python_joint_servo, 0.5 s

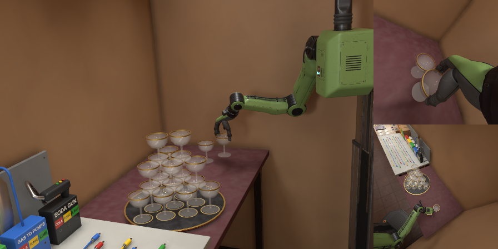R joints 5 32 100 -87 58, 469 -425 148, -4 -3 -100, 55 -83 0, 76, tips 16 2 125, 24 93 126, 6 93 125, -10 41 57. Torso joints 821. Base. Camera 657 1489 774, 0 -96 -28, -100 2 -8
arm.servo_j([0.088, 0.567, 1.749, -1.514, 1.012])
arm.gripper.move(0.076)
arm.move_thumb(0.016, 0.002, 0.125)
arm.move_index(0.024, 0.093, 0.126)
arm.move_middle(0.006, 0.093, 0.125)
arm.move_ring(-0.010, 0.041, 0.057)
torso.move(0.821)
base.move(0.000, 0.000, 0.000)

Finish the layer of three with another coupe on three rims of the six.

arm.servo_j([0.314, 0.440, 1.801, -1.635, 0.667])
arm.gripper.move(0.061)
arm.move_thumb(0.015, 0.019, 0.125)
arm.move_index(0.023, 0.088, 0.126)
arm.move_middle(0.006, 0.082, 0.124)
arm.move_ring(-0.010, 0.043, 0.056)
